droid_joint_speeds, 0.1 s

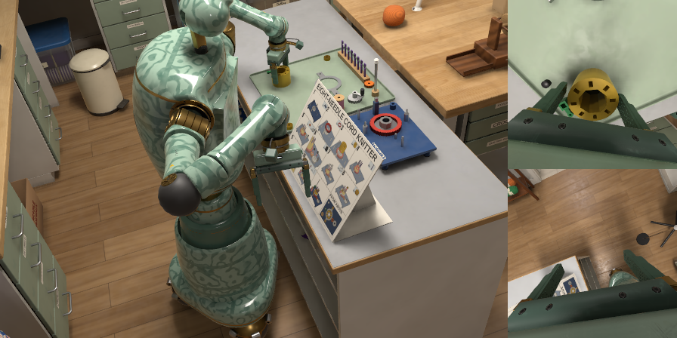R joints 156 77 -125 137 -146 147 -113, 345 -399 283, 10 -41 -91, -96 -26 1, 110. L joints 93 116 -109 128 99 -81 19, 230 499 43, -1 0 -100, -31 -95 0, 90. Torso joints 282. Base. Camera 512 -1316 1241, -18 71 -68, 98 13 -12

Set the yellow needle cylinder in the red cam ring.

[0.00, 0.00, 0.00, 0.00, 0.00, 0.00, 0.00, 0.00, -0.01, -0.01, 0.01, 0.02, 0.01, -0.02, 0.03, 0.35, 0.000, 0.000, 0.000, 0.00]
